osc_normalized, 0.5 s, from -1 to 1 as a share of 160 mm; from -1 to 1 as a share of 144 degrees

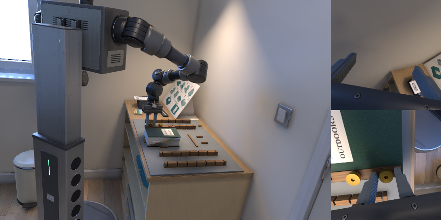R 334 -241 93, 0 0 -100, -72 69 0, 33. L 585 342 435, 85 20 -49, 24 -97 2, 110. Base. Camera -857 -837 652, 87 37 -33, 43 -89 12

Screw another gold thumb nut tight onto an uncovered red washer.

[0.000, -0.002, -0.002, 0.000, 0.000, 0.434, 0.41, 0.000, 0.000, 0.000, 0.000, 0.000, 0.000, -1.00, 0.000, 0.000, 0.000]
